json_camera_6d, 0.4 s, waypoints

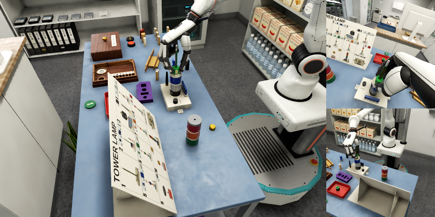R 55 -174 924, 5 89 44, -99 9 -7, 20, tips 21 45 177, 34 87 178, 8 87 177, -14 61 79, -31 60 72. Base. Camera 710, -2 -70 -71
{"arm": {"position": [0.055, -0.174, 0.924], "rotation": [0.101, 0.438, -0.893, -0.993, 0.092, -0.067], "gripper": 0.020, "thumb": [0.021, 0.045, 0.177], "index": [0.034, 0.087, 0.178], "middle": [0.008, 0.087, 0.177], "ring": [-0.014, 0.061, 0.079], "little": [-0.031, 0.060, 0.072]}, "base": [0.000, 0.000, 0.000]}

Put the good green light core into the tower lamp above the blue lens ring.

{"arm": {"position": [0.054, -0.177, 0.924], "rotation": [0.101, 0.439, -0.893, -0.994, 0.091, -0.068], "gripper": 0.027, "thumb": [0.021, 0.042, 0.177], "index": [0.034, 0.091, 0.178], "middle": [0.008, 0.091, 0.177], "ring": [-0.014, 0.061, 0.079], "little": [-0.030, 0.059, 0.072]}, "base": [0.000, 0.000, 0.000]}
